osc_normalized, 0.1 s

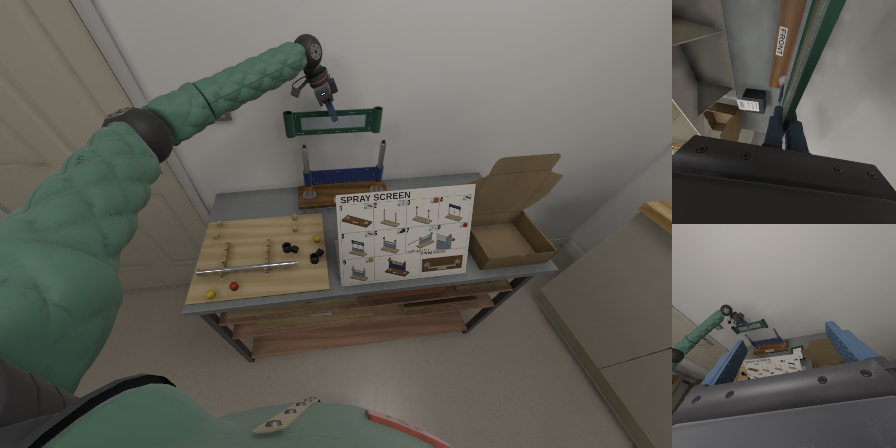R 538 -537 1616, 86 41 -31, 39 -91 -12, 110. L 995 136 1192, 9 -36 -93, 97 25 -1, 6. Base. Head 8 48. Camera 142 7 1598, 66 10 -75, 14 -99 0

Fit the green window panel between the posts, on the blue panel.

[0.001, -0.002, -0.001, 0.000, 0.000, 0.000, -1.00, 0.048, -0.080, -0.063, 0.000, 0.000, 0.000, 1.00, 0.000, 0.000, 0.000, 0.000, 0.000]
